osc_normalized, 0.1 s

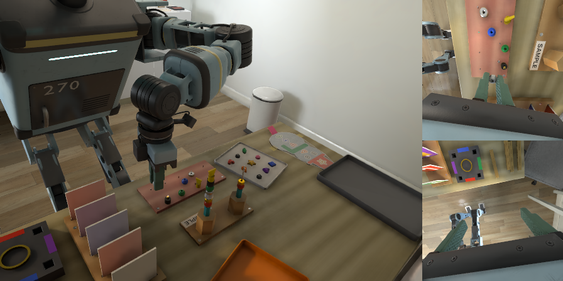R 341 -363 273, 0 0 -100, 0 -100 0, 110. L 496 1 60, 0 0 -100, 97 -23 0, 16. Base. Camera 921 -275 507, -58 60 -55, 67 74 9

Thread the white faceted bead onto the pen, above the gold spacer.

[0.000, 0.000, 0.000, 0.000, 0.000, 0.000, -1.00, 0.040, 0.034, 0.125, 0.000, 0.000, 0.101, 0.78, 0.000, 0.000, 0.000]
